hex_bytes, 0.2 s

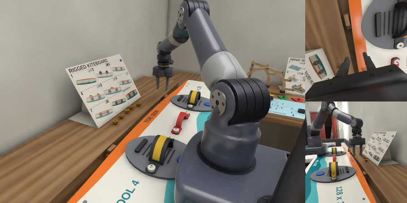R 66 371 1014, 0 100 0, 95 0 -30, 43. Base. Camera 477, 1 42 91, 100 -3 0

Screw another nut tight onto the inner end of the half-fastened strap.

6C36358857F78024969CC800800800
